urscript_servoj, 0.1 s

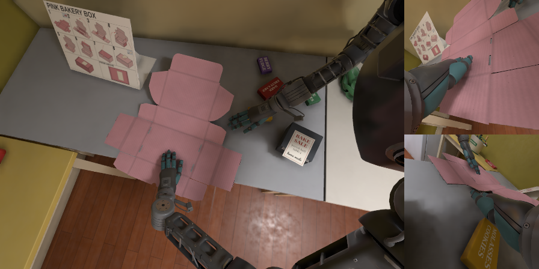R joints -18 23 -47 127 -16 -60 27, 286 -10 777, 7 5 -100, 89 46 9, 30, tips 56 104 74, 27 143 97, 4 153 102, -18 145 98. L joints 35 51 -55 73 108 -46 -74, 546 297 753, 7 -11 -99, -42 90 -13, 32, tips 55 -104 74, 27 -144 96, 5 -156 98, -18 -145 97. Torso joints 609. Base. Camera 349 318 1545, 17 -28 -95, -95 -29 -9
servoj([-0.3215, 0.3989, -0.8127, 2.2176, -0.2815, -1.0387, 0.4783]) # right
rq_move(176) # right
set_thumb([0.056, 0.104, 0.074]) # right
set_index([0.027, 0.143, 0.097]) # right
set_middle([0.004, 0.153, 0.102]) # right
set_ring([-0.018, 0.145, 0.098]) # right
servoj([0.6067, 0.8874, -0.9657, 1.2683, 1.8842, -0.8105, -1.2972]) # left
rq_move(171) # left
set_thumb([0.055, -0.104, 0.074]) # left
set_index([0.027, -0.144, 0.096]) # left
set_middle([0.005, -0.156, 0.098]) # left
set_ring([-0.018, -0.145, 0.097]) # left
set_torso([0.609])
set_base([0.000, 0.000, 0.0000])

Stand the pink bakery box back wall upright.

servoj([-0.3862, 0.3029, -0.6994, 2.1860, -0.2443, -0.9710, 0.3158]) # right
rq_move(177) # right
set_thumb([0.056, 0.104, 0.075]) # right
set_index([0.027, 0.144, 0.096]) # right
set_middle([0.004, 0.154, 0.103]) # right
set_ring([-0.017, 0.145, 0.098]) # right
servoj([0.6242, 0.8849, -0.9926, 1.2684, 1.8450, -0.8142, -1.2512]) # left
rq_move(212) # left
set_index([0.027, -0.142, 0.099]) # left
set_middle([0.003, -0.150, 0.106]) # left
set_ring([-0.018, -0.143, 0.099]) # left
